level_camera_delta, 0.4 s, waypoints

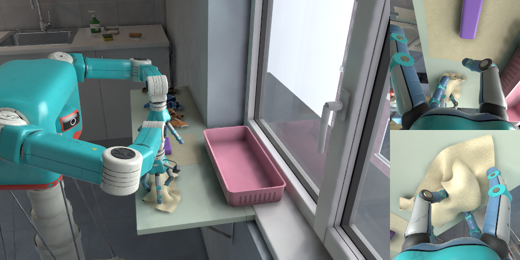R -133 738 982, 0 100 0, -98 0 -17, 37, tips 0 -23 123, 75 0 122, 0 28 124, -86 0 117. L -138 659 1178, 0 100 -1, 51 1 86, 40, tips 0 27 123, 96 0 109, 0 -27 123, -96 0 108. Base. Camera 768, 0 47 88, 100 1 0

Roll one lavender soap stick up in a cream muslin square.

R511467502500499499485t500518492i500500501m500471486r501500501 L500500500500499500500t500500500i500500500m500500500r502500501 B500500500
